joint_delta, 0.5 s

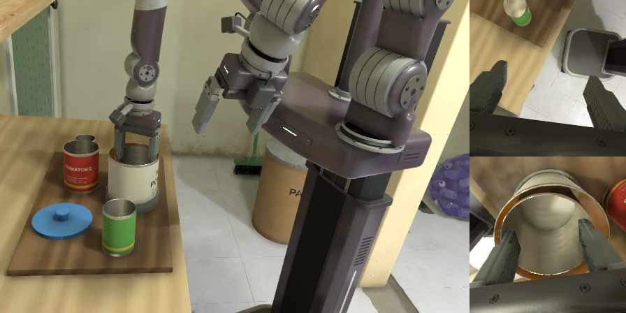R joints 3 38 25 113 -4 4 129, 376 -207 145, 1 -1 -100, 78 -63 1, 72. L joints 3 -1 13 131 35 40 57, 333 121 374, 8 -37 -93, -100 1 -9, 94. Torso joints 823. Base. Camera 667 662 632, -50 -75 -45, -86 48 15

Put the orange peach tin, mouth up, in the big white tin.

R503505498499569498428504 B500500500
